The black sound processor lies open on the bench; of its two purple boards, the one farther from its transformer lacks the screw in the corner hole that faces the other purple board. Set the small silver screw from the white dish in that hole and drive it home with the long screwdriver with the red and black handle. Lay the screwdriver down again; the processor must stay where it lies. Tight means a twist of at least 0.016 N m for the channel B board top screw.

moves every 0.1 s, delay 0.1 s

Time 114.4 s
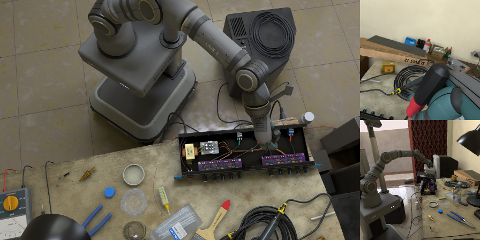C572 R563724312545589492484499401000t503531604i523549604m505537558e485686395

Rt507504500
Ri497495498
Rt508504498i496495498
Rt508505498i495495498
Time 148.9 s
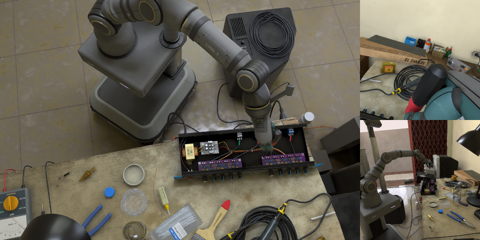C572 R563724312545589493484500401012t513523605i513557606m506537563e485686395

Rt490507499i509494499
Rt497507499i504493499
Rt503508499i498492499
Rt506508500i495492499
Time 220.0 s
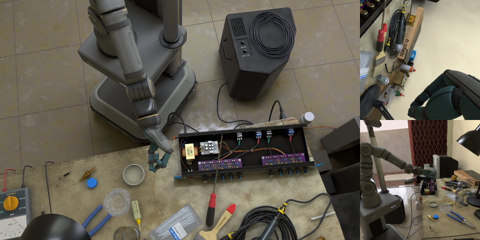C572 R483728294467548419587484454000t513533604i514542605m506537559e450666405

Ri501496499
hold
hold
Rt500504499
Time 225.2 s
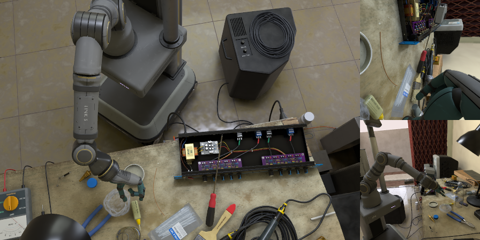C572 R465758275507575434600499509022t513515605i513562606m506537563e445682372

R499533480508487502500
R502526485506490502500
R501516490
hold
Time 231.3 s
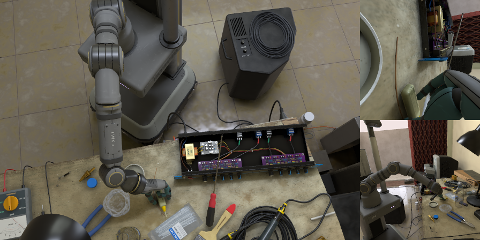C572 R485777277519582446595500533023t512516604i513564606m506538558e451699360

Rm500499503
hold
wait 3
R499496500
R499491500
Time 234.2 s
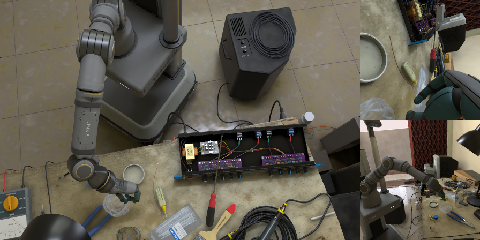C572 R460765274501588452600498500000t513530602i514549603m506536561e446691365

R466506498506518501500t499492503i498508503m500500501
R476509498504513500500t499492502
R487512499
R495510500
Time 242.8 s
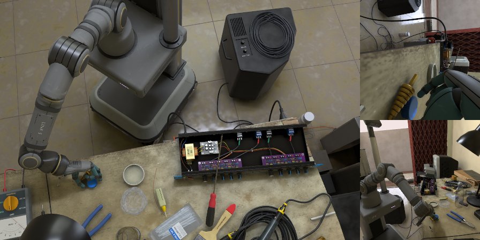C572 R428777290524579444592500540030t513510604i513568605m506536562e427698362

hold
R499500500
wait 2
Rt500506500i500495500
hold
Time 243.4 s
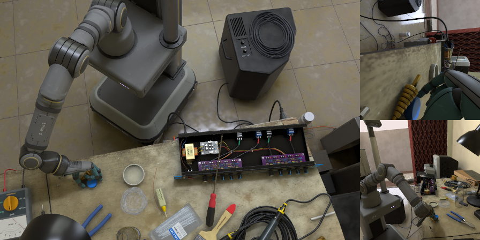C572 R428778290524579444592500539030t513510604i513568605m506536562e427698362

Ri500495500
Rt500504500i500495500
Rt500503500i500495500
Rt500503500i500495500
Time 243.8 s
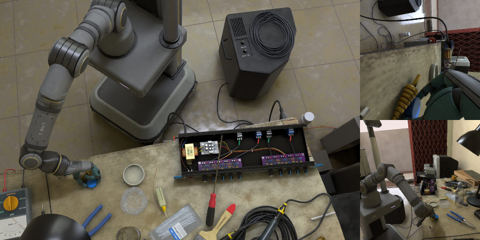C572 R428778290524579444592500539021t513516604i513562605m506536562e427698362

Rt500504500i500495500
Rt500502500i500497500
Rt500506499i501494498m500500498
Rm500500497
Rt500508499i501492499
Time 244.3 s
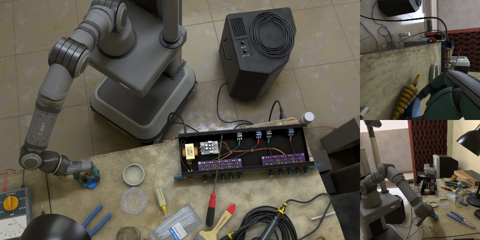C572 R428778290524579444592500539018t513517604i513559606m506536562e427698362

Rm500500497
Rm500500497
Rt501508499
Rm500500497
hold
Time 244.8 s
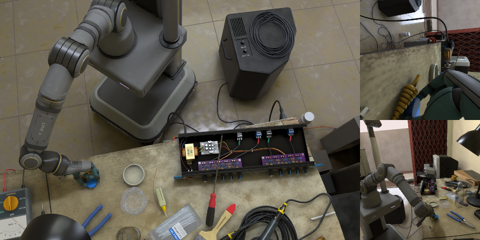C572 R428778290524579444592500539017t513518605i513558606m506536557e427698362

R500499500
R503495499
R507490497m500501499
R515489493
R523491488
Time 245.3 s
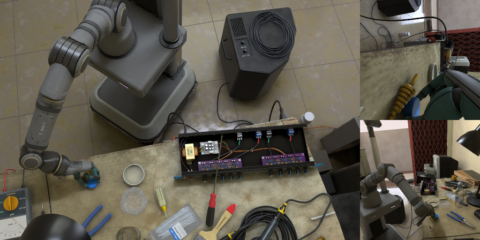C572 R428777290524579444592500539017t513518605i513558606m506536555e427697362

R530494485
R532497484
R528501486
R521506489
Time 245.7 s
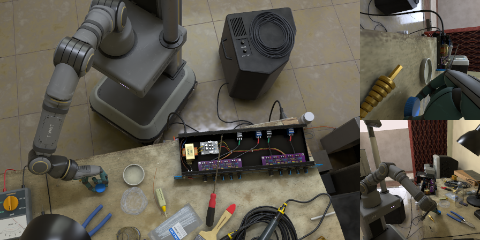C572 R437774286524579444592500540018t513518605i513559606m506537554e431697361

R512509494
R505509497
R501506500
hold
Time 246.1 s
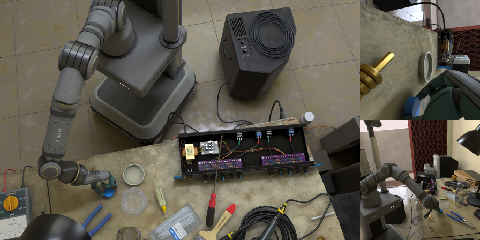C572 R443777283524579444592500539018t513518605i513559606m506537554e433699360

R500501501
hold
hold
Rt501504499i500496499
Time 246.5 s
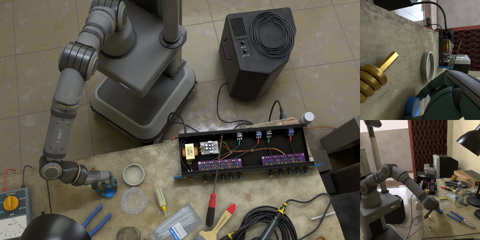C572 R443778283524579444592500539018t513518605i513559606m506537554e433699360

Rt500501500i500500501
Rt500499500i500501500
Rt500498500i501502500
Rt500498500
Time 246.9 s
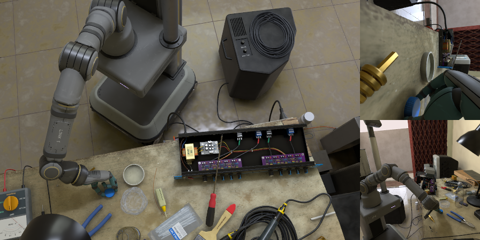C572 R443778283524579444592500539019t513517605i513560606m506537554e433699360

Rt500497500i500503500
Rt500492500i500510499m500499503
Rt500494500i500511499m500500505
Rt500497500i500508499m500499506
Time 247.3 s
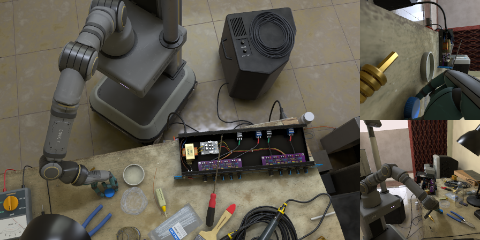C572 R443778283524579444592500539025t513513605i513563606m506537555e433699360

Ri500501500m500500505
hold
hold
hold
hold
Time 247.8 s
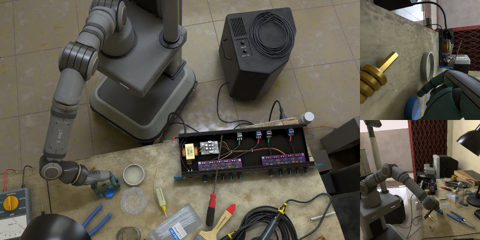C572 R443778283524579444592500539030t513510605i513569605m506537562e433699360

Rm500500501
hold
R499496500
R499489500
R499479500
R500469501
R507462502501501500500
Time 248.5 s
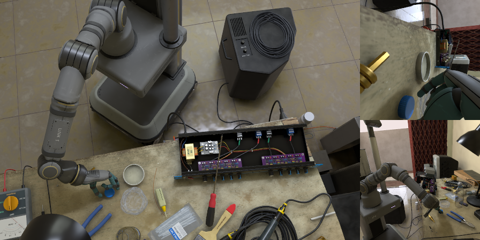C572 R443775283524579444592500539030t513510605i513569605m506537563e433698360

R518459504502503499500
R533461507505506499500
R547466511507509499500
R557471513508511499500
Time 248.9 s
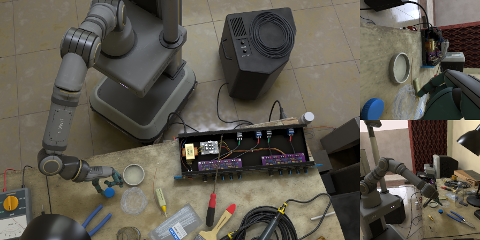C572 R449761284522581445593499536030t513510605i513569605m506537563e436691365

R562474514509511499500
R563476514509512499500t500505500i499495500
R563476514509512499500
R564479510509512499500i500495500
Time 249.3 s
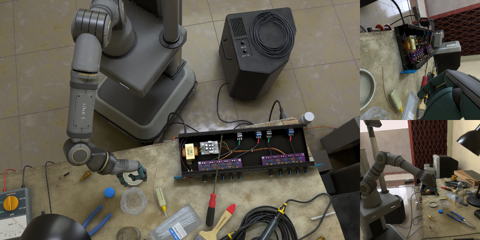C572 R467754288517585450597495525029t513511605i513568606m506537563e445682373

R566483505509512499500t500501500i500499500
R566490497510513499500t501511498i502488498m500500499
R567496489510513499500t500502500i500497500m499500500
R566501483509513499500t501510498i501489498m500500499
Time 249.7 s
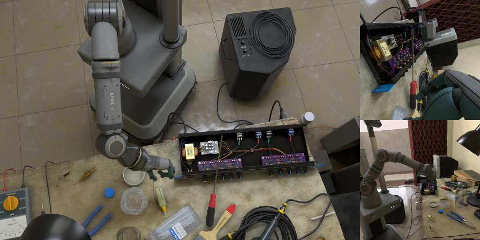C572 R488748291511590457599493510021t513516604i513562605m506537562e453678378

R566503479509513499500t499497501i499504501m500500501
R564505478509513498500
R563505478509512498500
R556510481508511498500t500498500i500502500
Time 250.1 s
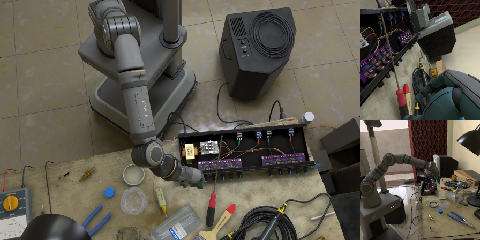C572 R512750284505595468599492493018t513518605i513560606m505536563e463686373

R544518486506508499500
R528525491503506499500m500500499
R514528495
R505526498
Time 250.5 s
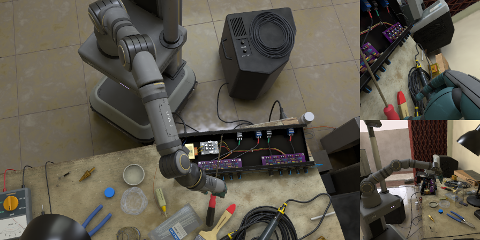C572 R526756280503596474598492483019t513517605i513561605m505537563e471700367

R501523500500500500500
R499517500
hold
hold
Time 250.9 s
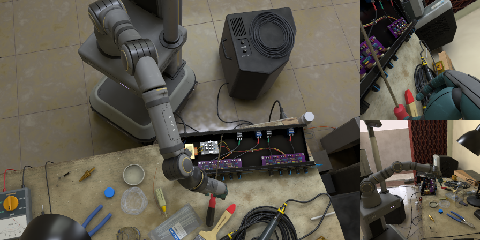C572 R527763279503597474598492482019t513517604i513561605m505537562e472703365

hold
hold
R499504499
R499509498
R499513497
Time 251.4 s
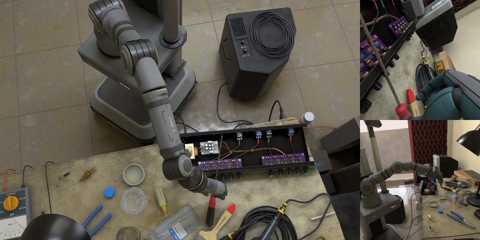C572 R527764279503596474598492483019t513517604i513561605m505537562e472704365

R500515497
R500515497
R499514498
R499509498
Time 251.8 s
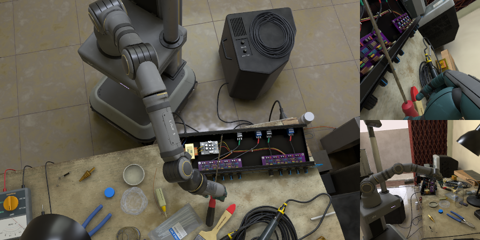C572 R527769278503597474598492483019t513517604i513561605m505537562e472707364

hold
hold
hold
hold
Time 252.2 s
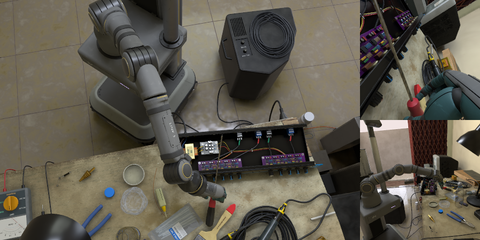C572 R527771278503596474598492483019t513517604i513561605m505537562e472709363

Rt500505500i500495500
hold
Rt500505500i500495500
Rt500504500i500495500
Rt500504500i500495500
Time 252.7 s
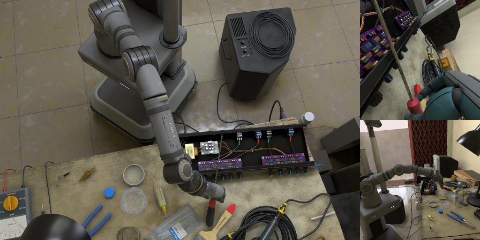C572 R527771278503596474598492483013t513522604i513557605m505536562e472709363

Rt500504500i500494500
Rt500504500i500494500
Rt500502499i500497499
Rt500507498i501492497m500500499
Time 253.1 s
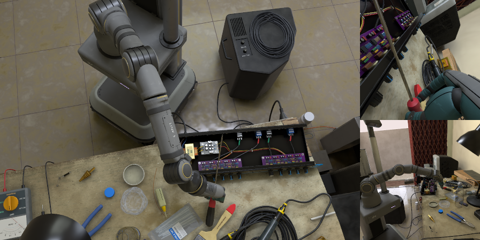C572 R527771278503596474598492483007t513525605i513552606m505536562e472709363

Rt501513496i502488495m500500497
Rt501515495i502487495
Rt501515495i502487495m500500497
Rt501515495m500500497
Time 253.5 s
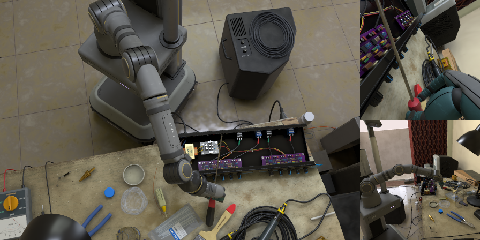C572 R527771278503597474598492483005t513526604i513550605m506537560e472709363

Ri502487495
Rt501515495i502486495m500500497
hold
R499498501m500500497
R499494501
R499489501
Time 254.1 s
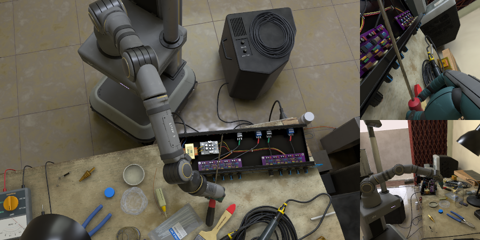C572 R527771278503597474598492482005t513527604i513550605m506537555e472709363

R499483500m500501498
R499479500
R500479500
R499482500
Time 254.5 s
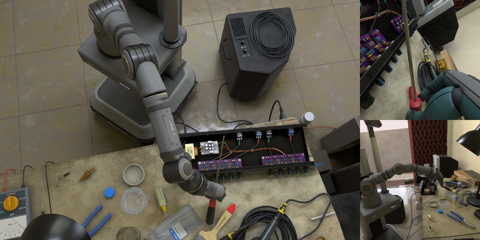C572 R527766278503597474598492483005t513527604i513550605m506538553e472707364

R499488500
hold
hold
hold
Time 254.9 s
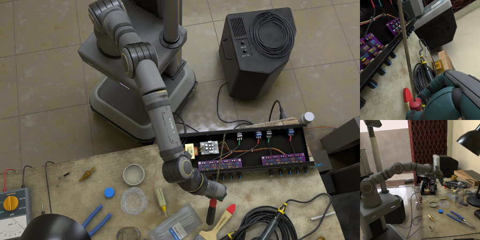C572 R527762278503597474598492483005t513527604i513550605m506538553e472706364

hold
R496495503498501502500
R492491507495501504500
R486485512492503507500
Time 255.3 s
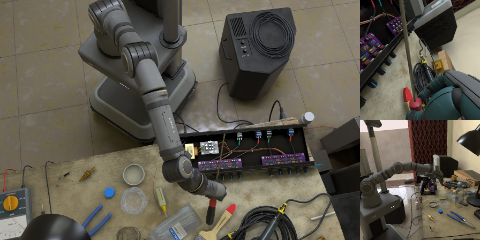C572 R526762278502596473598493482005t513527604i513550605m506538553e472705364

R479483516490504509500
R468486519490507508500
R458491522490509507500
R449497524491511505500e478456532
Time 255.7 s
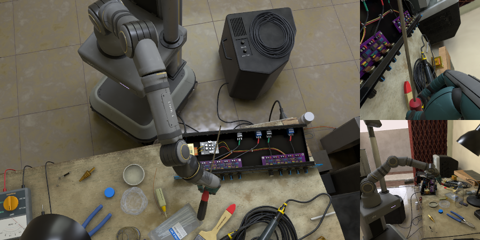C572 R519757282493593463597499477005t513527604i513550605m506538553e473693373

R445500525491512504500
R444502525492512504500
R443503524493512504500
R443504522494512503500
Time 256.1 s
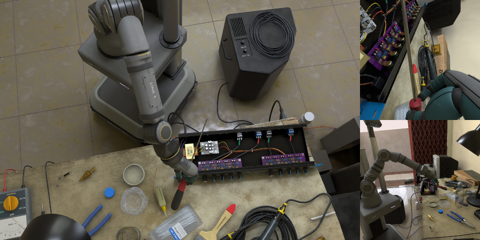C572 R501757290483588455594500465005t513527604i513550605m506538553e465679383

R442505518496513502500
R441506514497513502500
R440507510499513501500
R439508508500512501500
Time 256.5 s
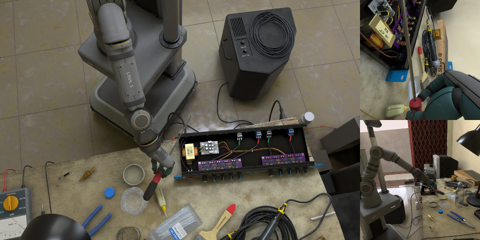C572 R482758295475585454588500452005t513527604i513550605m506538553e454672389

R439508507500512500500
R441508505500512500500
R442507503500512500500
R444507498500511500500
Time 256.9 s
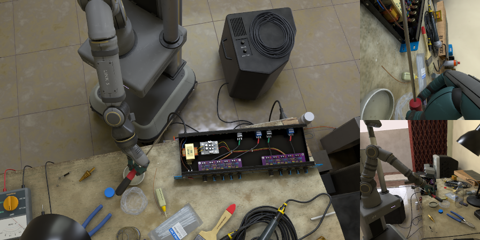C572 R463761297469585457580500440005t513527604i513550605m506538553e449670391

R447507493500509500500
R451507486500508501500
R456507481500507501500
R459507478500506501500
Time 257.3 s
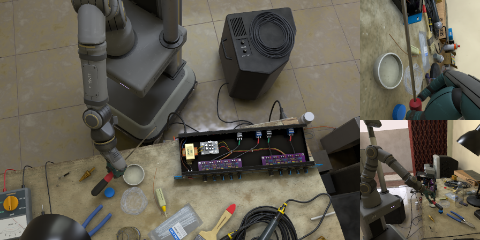C572 R446763295464585461574500432005t513527604i513550605m506538553e446671389

R462507477500505500500
R465509478500505500500
R470512481500504500500
R479515487
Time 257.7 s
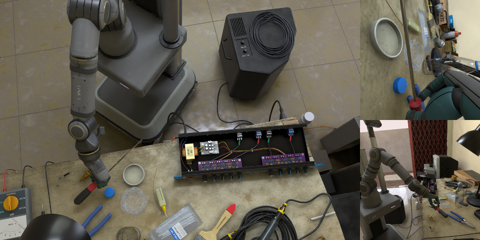C572 R435766288462585463570500428005t513527604i513550605m506538553e444675382

R488517493
R495518497499501500500
R498517499
R499514500
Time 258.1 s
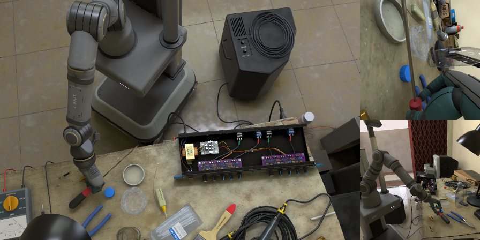C572 R430772285461585464568500427005t513527604i513550605m506538553e443679376

R499512500
R499510500
R500509500
hold
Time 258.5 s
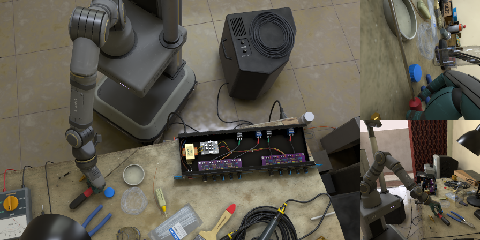C572 R429776285461585464568500426005t513527604i513550605m506538553e444681374

hold
hold
hold
R499500501t501511497i502489496
Rt500504499i500496499
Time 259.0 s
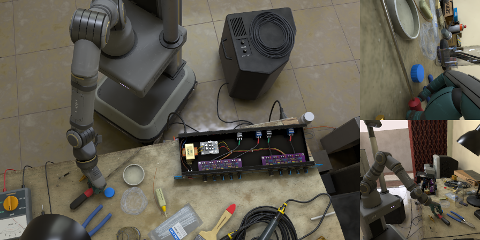C572 R430777284461585464568500426005t513527604i513550605m506538553e444682373

Rt500499500i500501500
Rt500499500i500501500
Rt500498500i500502500
Rt500498500i500502500
Rt500494500i500506500m500500501
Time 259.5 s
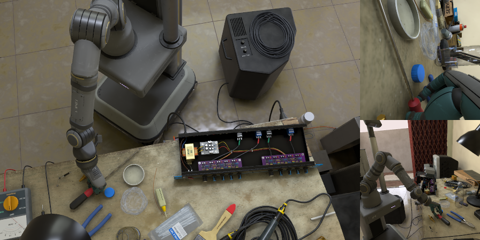C572 R429778285461585464568500426008t513525604i513552605m506538553e444682373

Rt500493500i500508500m500500502
Rm500498506
Rm500499507
Rm500499506
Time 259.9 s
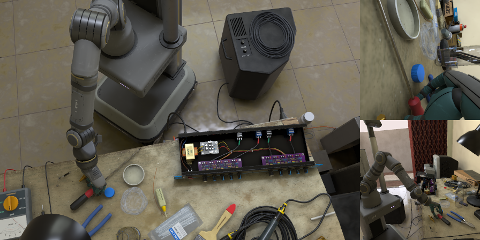C572 R429777285461585464568500426017t513519604i513559605m506538554e444682373

Rm500500504
hold
Rm500500502
hold
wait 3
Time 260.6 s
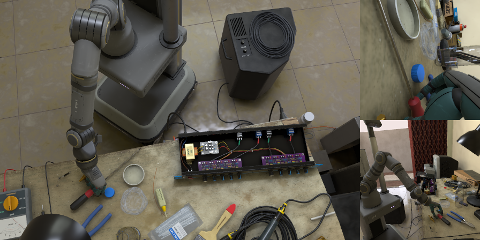C572 R429778285461585464568500426019t513517604i513561605m506536562e444682373

R500498500
R500493500e501497503
R500486500e500493507
R499477500e498489512
R498470502
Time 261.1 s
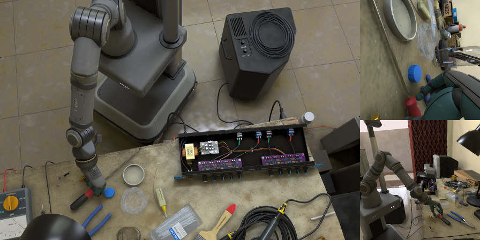C572 R430775285461585464568500426019t513517604i513561605m506536562e444681374

R496465506
R493461512t500497500i500503500
R489460521t500494500i500507500
R485460529
